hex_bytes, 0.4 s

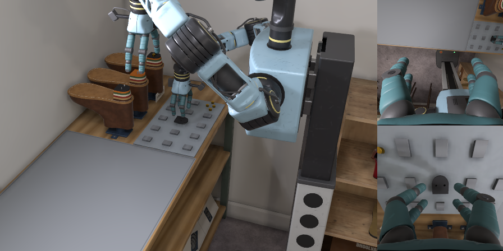R -10 1026 1737, 0 100 0, -31 0 -95, 51, tips 19 -34 131, 19 33 131, -19 34 131, -19 -34 131. L -113 603 1293, 0 100 0, 26 0 97, 112, tips 19 66 131, 19 -66 131, -19 -66 131, -19 66 131. Base. Camera 1088, 1 54 84, 100 -2 0

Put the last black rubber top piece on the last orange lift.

8027FB80D8008008008AC800800800800800800800800800800800800800800800800800800000800800800800800800800800800800800800800800800
